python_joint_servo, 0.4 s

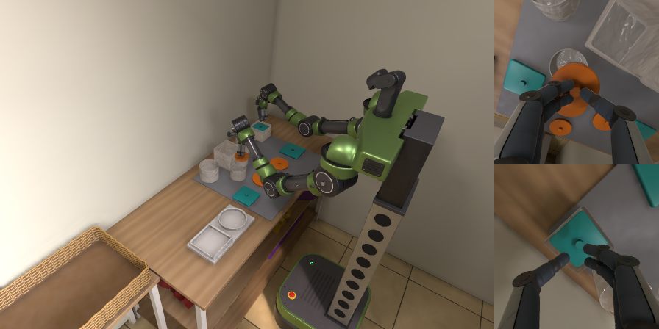R joints 15 57 52 -14 -71 -159, 793 -434 950, 0 0 -100, -82 58 0, 20, tips 0 -19 145, 12 18 146, -12 19 147. L joints -19 42 85 28 -96 144, 660 -29 966, 0 0 -100, 42 -91 0, 8, tips 0 13 144, 12 -12 146, -12 -11 145. Torso joints 529. Base. Camera -120 1135 2009, 42 -66 -63, -82 -57 5
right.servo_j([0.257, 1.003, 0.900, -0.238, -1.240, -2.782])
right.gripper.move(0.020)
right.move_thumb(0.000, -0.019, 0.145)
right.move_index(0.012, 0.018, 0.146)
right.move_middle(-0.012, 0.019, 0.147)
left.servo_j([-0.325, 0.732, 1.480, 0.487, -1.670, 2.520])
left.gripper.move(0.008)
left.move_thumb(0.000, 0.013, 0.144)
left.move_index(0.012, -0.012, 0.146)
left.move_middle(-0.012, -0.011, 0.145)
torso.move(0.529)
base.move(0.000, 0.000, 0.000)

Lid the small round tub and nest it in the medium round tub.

left.servo_j([-0.312, 0.725, 1.489, 0.482, -1.679, 2.502])
left.gripper.move(0.000)
left.move_thumb(0.000, 0.005, 0.141)
left.move_index(0.012, -0.003, 0.143)
left.move_middle(-0.012, -0.005, 0.143)
